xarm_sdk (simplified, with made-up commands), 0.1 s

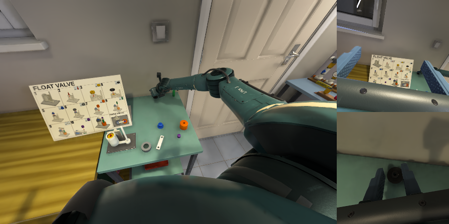R 724 -300 40, 70 2 -71, 2 -100 0, 31. L 286 355 565, 92 -39 -7, -39 -92 -1, 110. Base. Head -30 45. Camera 99 -41 536, 61 -35 -71, -50 -86 0
right.set_servo_cartesian([724.2, -300.4, 40.3, 179.8, -44.7, 1.5])
right.set_gripper_position(238)
left.set_servo_cartesian([285.7, 354.6, 564.7, -175.3, -86.0, -27.5])
left.set_gripper_position(850)
base.move(0.0, 0.0, 0.0)
head.move(-30.3, 45.4)

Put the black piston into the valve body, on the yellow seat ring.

right.set_servo_cartesian([727.7, -300.6, 28.3, 179.8, -44.8, 1.6])
left.set_servo_cartesian([285.5, 354.5, 564.8, -175.2, -86.0, -27.7])
base.move(-0.2, -0.1, 0.0)
head.move(-30.1, 45.3)
